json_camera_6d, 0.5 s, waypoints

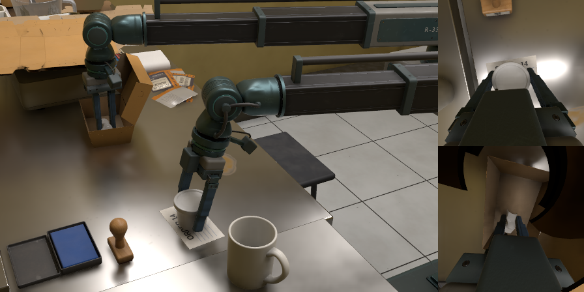R -272 -51 1358, -3 84 54, 90 -21 38, 21. L -56 126 1076, -26 87 42, -45 -49 75, 72. Camera 1595, 3 -85 -53
{"right": {"position": [-0.272, -0.051, 1.358], "rotation": [-0.433, -0.496, 0.753, 0.901, -0.207, 0.381], "gripper": 0.021}, "left": {"position": [-0.056, 0.126, 1.076], "rotation": [-0.854, -0.004, -0.521, -0.453, -0.488, 0.746], "gripper": 0.072}}

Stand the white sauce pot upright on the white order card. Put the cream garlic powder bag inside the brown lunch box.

{"right": {"position": [-0.272, -0.044, 1.362], "rotation": [-0.433, -0.497, 0.752, 0.901, -0.207, 0.381], "gripper": 0.020}, "left": {"position": [-0.056, 0.132, 1.080], "rotation": [-0.852, -0.009, -0.523, -0.453, -0.488, 0.746], "gripper": 0.067}}
